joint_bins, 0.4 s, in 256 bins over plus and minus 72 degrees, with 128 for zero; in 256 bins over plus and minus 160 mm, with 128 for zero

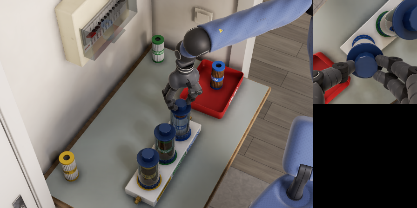R joints 129 27 -104 116 -76 32 107, 631 -39 1089, 2 3 -100, 31 95 4, 31, tips 0 -27 176, 15 28 177, -15 25 177. Torso joints 559. Camera -287 648 2472, 54 -34 -77, -55 -84 -1

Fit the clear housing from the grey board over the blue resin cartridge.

131 127 125 129 131 128 179 28 128 128 128 128 128 128 128 128 128 128
